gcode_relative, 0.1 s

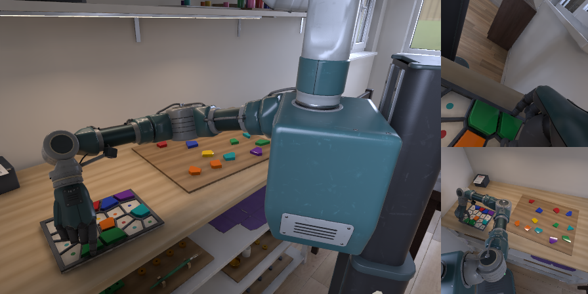R 493 79 27, 0 0 -100, -73 68 0, 27, tips 15 18 125, 15 73 126, 6 45 62, -10 42 56, -22 41 51. Base. Camera 87 480 503, 23 -88 -42, -96 -27 2

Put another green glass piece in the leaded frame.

G91 G1 X0.0 Y0.0 Z0.0 A0.0 B0.0 C0.0 S31.4
M100 (middle) 0.0 0.4 2.6
M100 (ring) 0.0 -0.5 2.6
M100 (little) 0.5 -0.6 2.1
